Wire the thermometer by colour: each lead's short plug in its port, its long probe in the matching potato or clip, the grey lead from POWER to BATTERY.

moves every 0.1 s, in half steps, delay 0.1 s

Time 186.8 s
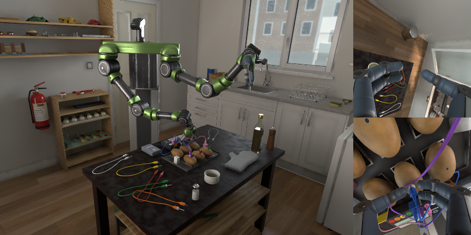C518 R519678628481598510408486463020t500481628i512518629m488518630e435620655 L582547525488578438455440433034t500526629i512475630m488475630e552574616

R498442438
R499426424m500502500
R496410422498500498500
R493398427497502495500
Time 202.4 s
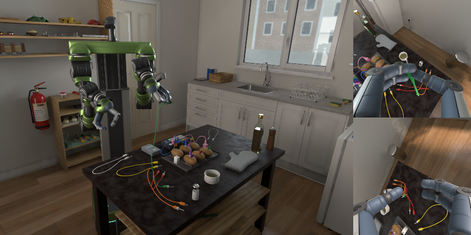C518 R416604515525581447410540519034t500474629i512525630m488525631e363629601 L489568526568573497484510402000t500507628i512499628m488487631e449588605

L548400524500494520500
L570440535505494527500
L577506542509494535500m500515490
L564562544513498537500
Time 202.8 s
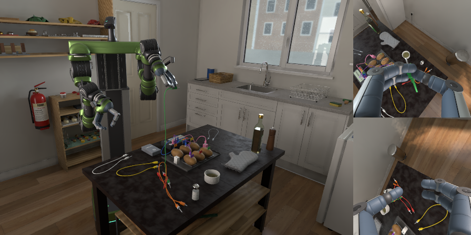C518 R416604515525581447410540519034t500474629i512525630m488525631e363629601 L497556530559581500486510401000t500507628i512499628m488487631e456577601

R502498502 L542604543515502538500
L522618543511506537500
L508622549504508538500
L500620557499508536500
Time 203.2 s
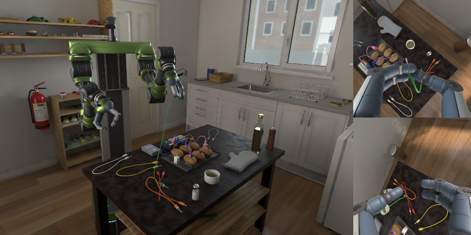C518 R417604515525581447410540519034t500474629i512525630m488525631e363629601 L504576539536593505481513403000t500507628i512499628m488487631e469586608

L500614569494508538500t500493497i500503498m500516488
L502606580490506537500t500494498i500502498
L505596593487502534500t500492496i500504497m500517487
L508586602485498532500t500490495i500505496m500519486
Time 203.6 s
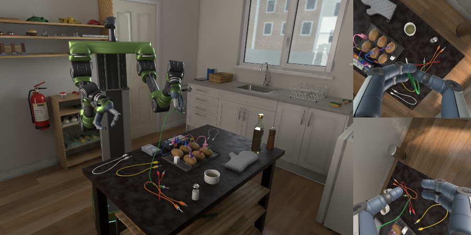C518 R417604516525581447410540519034t500474629i512525630m488525631e363629601 L503593549518598500476504403000t500507628i512499627m488487631e474600617

L508576610486496528500t500488493i500507495m500520485
L509568616488496526500t500487491i500508494m500522483
L508562620489494524500t500485490i500509493m500523481
L509560622491492523500
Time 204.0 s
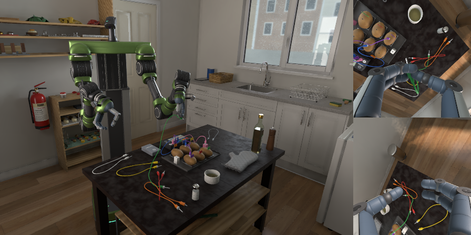C518 R417604516525581447410540519034t500474629i512525630m488525631e363629601 L504607568502600491478492403000t500506628i512501627m488487631e478618634

L509556624494488521500m500524481
L509554624494488519500i500509494
L507550624496486520500
L507550624496484520500
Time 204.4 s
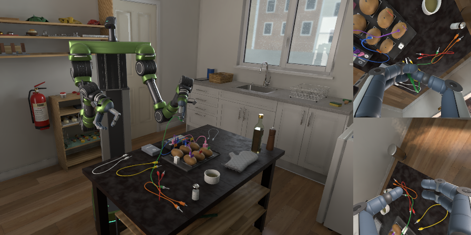C518 R417604516525581447410540519034t500474629i512525630m488525631e363629601 L506617590490598486486484402000t500506627i512502627m488487631e477630653

L507550626498482518500
L509550626498480518500
L507548626498478518500
L507548624498476518500
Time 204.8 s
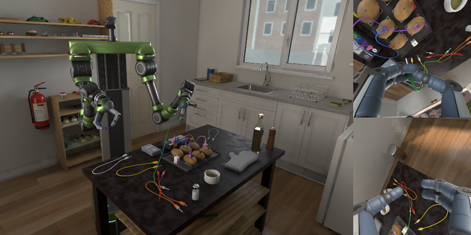C518 R417604516525581447410540519034t500474629i512525630m488525631e363629601 L507626611481596481499481402000t500506628i512502627m488487631e472639670

L507550624498472520500
L507552624498470520500
L507554624500468520500
L507558622500468520500
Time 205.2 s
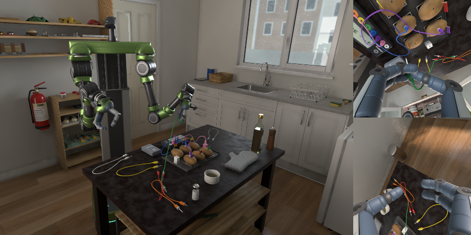C518 R417604516525581447410540519034t500474629i512525630m488525631e363629601 L508635633473593475518480404000t500506628i512502627m488487631e461644684

L506562620498466520500t500485491m500525480
L505568615496466522500
L504578609496468522500
L504590599495470524500
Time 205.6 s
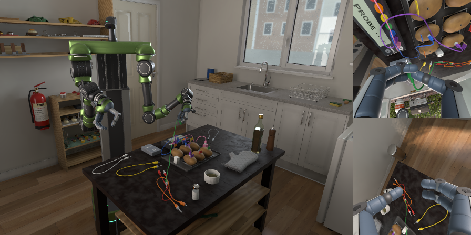C518 R417604516525581447410540519034t500474629i512525630m488525631e363629601 L509646653467588467540481410000t500506628i512502627m488487631e449646691

L503606576493476523500
L503616554491482523500
L500610529494490519500
L500592512497496516500
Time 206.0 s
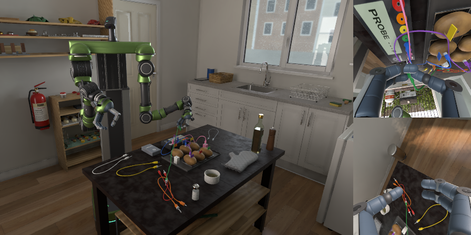C518 R417604516525581447410540519034t500474629i512525630m488525631e363629601 L510665666460581457555484418000t500506628i512502627m488487631e441646691

L500558502
L500526500499500504500
hold
L498498502t500489495i500506495m500523481
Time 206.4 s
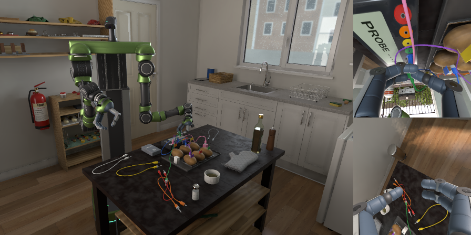C518 R417604516525581447410540519034t500474629i512525630m488525631e363629601 L510674666456578456556486419000t500506628i512502627m488487631e440646691

L498498502t500492498i500503497m500521484
Lt500496500i500501499m500518487
L500500502i500500499m500517488
L502508500
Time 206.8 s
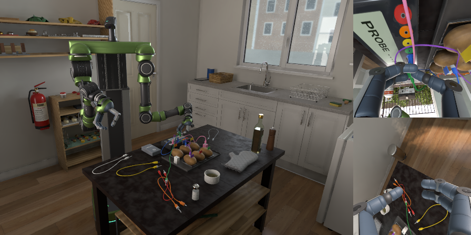C518 R417604516525581447410540519034t500474629i512525630m488525631e363629601 L510674666456578456556486419000t500507629i512501628m488487631e440646691

L504516501
L506520501
L506522501
hold
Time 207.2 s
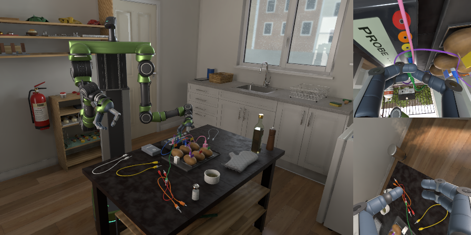C518 R417604516525581447410540519034t500474629i512525630m488525631e363629601 L511678666456578456556486419000t500507630i512500628m488487631e441646691

Lt500490493m500512495
L500500502
hold
hold
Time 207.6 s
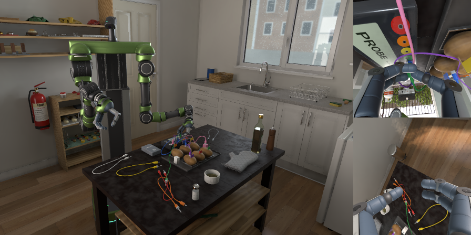C518 R417604516525581447410540519034t500474629i512525630m488525631e363629601 L511679666456578456556486419000t500506629i512500628m488487632e441646691

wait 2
L498498500
L495500493491500502500
L491500486483500505500
L490504488
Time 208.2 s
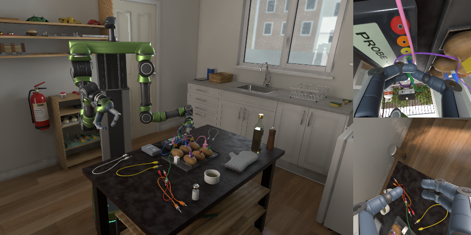C518 R417604516525581447410540519034t500474629i512525630m488525631e363629601 L511679666456577455556485419000t500506628i512500628m488487632e441646691

L491506492489500502500
L493506496
L493506496
L493504496
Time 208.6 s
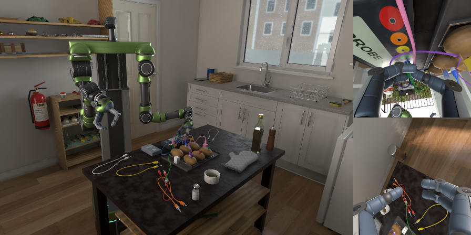C518 R417604516525581447410540519034t500474629i512525630m488525631e363629601 L510680664454573449557480420000t500506628i512500628m488487632e440646691

L494504499
L497504504
L503506507
L505508513
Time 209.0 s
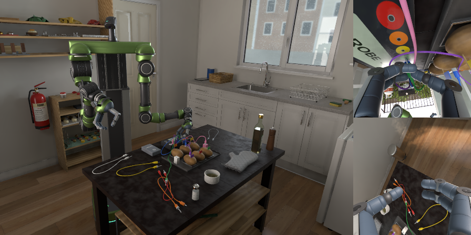C518 R417604516525581447410540519034t500474629i512525630m488525631e363629601 L509680663454573449557480420000t500506628i512500628m488487632e440646691

L507508518i500503498m500513493
L505508515t500489492i500504497m500515492
Lt500487490i500506496m500517491
Lt500485488i500507495m500518490
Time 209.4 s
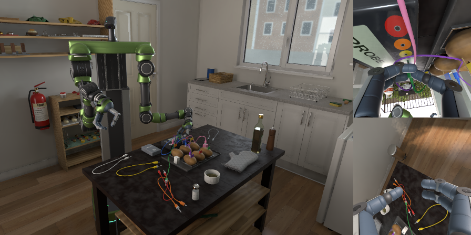C518 R417604515525581447410540519034t500474629i512525630m488525631e363629601 L510681665454573449557480420000t500506628i512500628m488487632e441646691

Lt500484487i500508495m500520489
Lt500482485i500509493m500521487
hold
Li500508494
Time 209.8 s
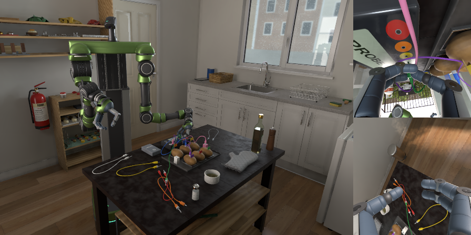C518 R417604515525581447410540519034t500474629i512525630m488525631e363629601 L510682666454573449557480420000t500506628i512502627m488487632e441646691

hold
hold
L500506502
L498512502t500481484i500509493m500522486
L500520502
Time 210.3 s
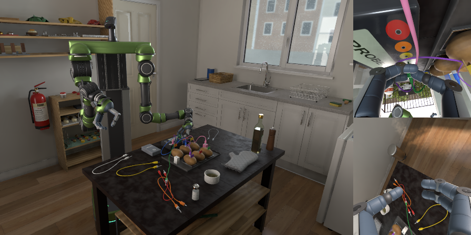C518 R417604515525581447410540519034t500474629i512525630m488525631e363629601 L510682666454573449557480420000t500506628i512502627m488487632e441646691

L499526504
L499528504
L500526502
L500524502
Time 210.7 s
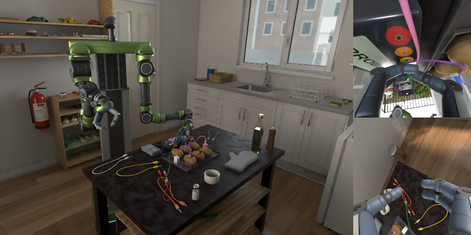C518 R416604516525581447410540519034t500474629i512525630m488525631e363629601 L510684666454573449557479420000t500506627i512503626m488486632e442646691

hold
hold
L500522502502500500500
hold
hold
